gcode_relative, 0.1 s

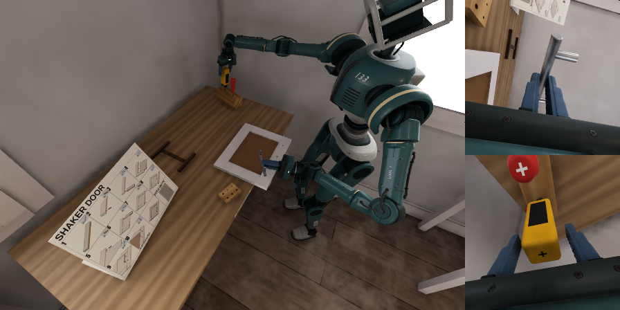R 569 -583 999, 12 -19 -97, 82 57 -1, 67. L 448 149 961, 96 -28 0, 0 0 100, 11. Base. Camera 661 742 1719, -8 -65 -75, -100 9 2

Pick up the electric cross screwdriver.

T1 G91 G1 X0.4 Y-0.2 Z-6.9 A0.0 B0.0 C0.0 S59.5
T2 G91 G1 X0.0 Y0.0 Z0.0 A0.0 B0.0 C0.0 S0.4
